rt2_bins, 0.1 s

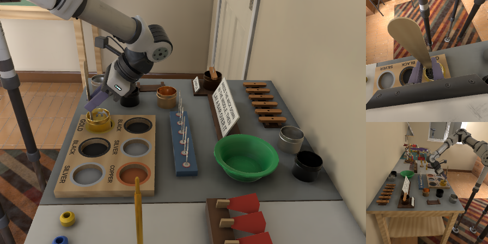R 471 -175 98, -71 -1 -70, -3 100 1, 23. Base. Camera 647 -869 529, 6 82 -57, 100 -5 5

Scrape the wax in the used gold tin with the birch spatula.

0 129 128 128 128 128 143 255 128 128 128
